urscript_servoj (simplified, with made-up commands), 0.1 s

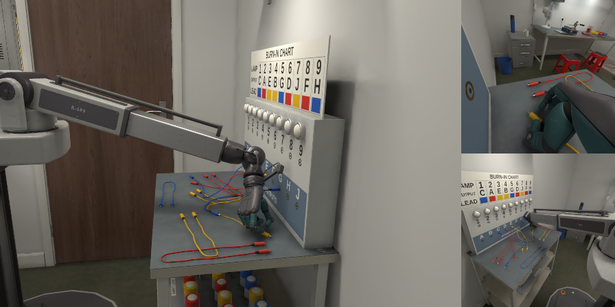R joints 20 75 287 -40 -75 139, 745 -391 16, 36 -26 -90, -74 -67 -11, 7, tips 18 29 104, 18 67 106, 7 36 86, -8 32 78, -18 32 70. Torso joints 700. Base. Camera 398 -1246 469, 26 94 -23, 97 -26 2
servoj([0.3511, 1.3080, 0.287, -0.7018, -1.3035, 2.4204])
rq_move(234)
set_thumb([0.018, 0.029, 0.104])
set_index([0.018, 0.067, 0.106])
set_middle([0.007, 0.036, 0.086])
set_ring([-0.008, 0.032, 0.078])
set_little([-0.018, 0.032, 0.070])
set_torso([0.700])
set_base([0.000, 0.000, 0.0000])

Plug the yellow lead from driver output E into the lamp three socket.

servoj([0.3499, 1.3041, 0.288, -0.7041, -1.2999, 2.4227])
rq_move(235)
set_ring([-0.008, 0.032, 0.077])
set_little([-0.018, 0.032, 0.071])
